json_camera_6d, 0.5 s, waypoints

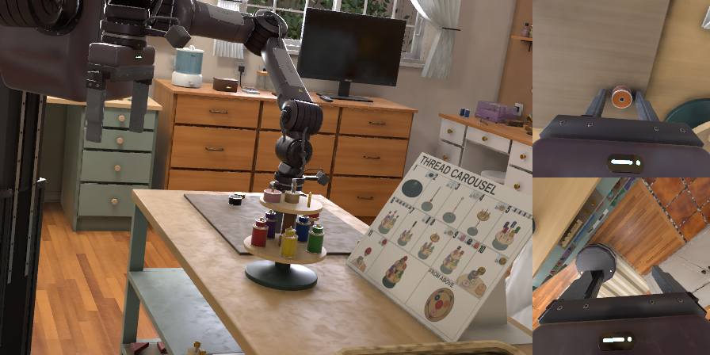R -217 -71 1119, -13 97 22, -33 17 -93, 110. L 33 140 1771, -14 97 22, 38 26 -89, 52. Base. Camera 542, 13 -97 -22
{"right": {"position": [-0.217, -0.071, 1.119], "rotation": [0.936, 0.194, -0.295, -0.328, 0.166, -0.930], "gripper": 0.110}, "left": {"position": [0.033, 0.140, 1.771], "rotation": [0.917, 0.037, 0.398, 0.376, 0.256, -0.891], "gripper": 0.052}, "base": [0.000, 0.000, 0.000]}

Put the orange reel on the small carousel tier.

{"right": {"position": [-0.217, -0.071, 1.119], "rotation": [0.935, 0.195, -0.295, -0.328, 0.168, -0.930], "gripper": 0.110}, "left": {"position": [0.033, 0.140, 1.770], "rotation": [0.917, 0.039, 0.398, 0.376, 0.253, -0.892], "gripper": 0.000}, "base": [0.000, 0.000, 0.000]}
